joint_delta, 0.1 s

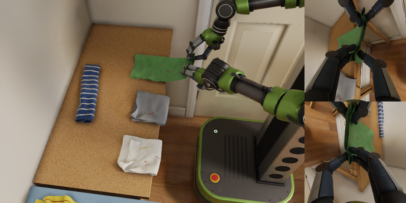R joints 4 -33 104 18 -64 -25, 339 -155 815, 73 34 -60, 63 0 77, 0, tips 0 -19 143, 12 -6 143, -12 -6 143. L joints -41 -19 92 23 -53 2, 342 -66 814, 61 -62 -50, -63 1 -78, 0, tips 0 8 146, 12 -5 147, -12 -5 148. Torso joints 744. Base. Camera 348 689 1697, 10 -56 -82, -99 -14 -3

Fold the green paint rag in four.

R506472539497478501500t500514495i500491495m500490494 L475477542491484538501t500487494i500510495m500512495 B500500500
